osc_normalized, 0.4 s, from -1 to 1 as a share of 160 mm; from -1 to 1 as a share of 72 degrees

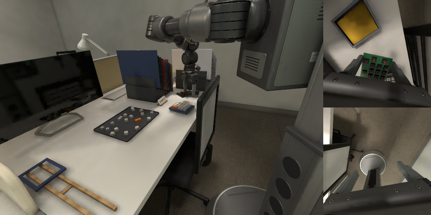R 351 -163 1033, 0 0 -100, 0 -100 0, 110. L 519 260 819, 0 0 -100, -92 -40 0, 78. Camera -436 486 1184, 90 -4 -43, -7 -100 -6

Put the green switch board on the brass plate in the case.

[0.000, 0.000, 0.000, 0.000, 0.000, 0.000, -1.00, 0.405, -0.330, -0.066, 0.001, -0.005, -0.453, -0.31]
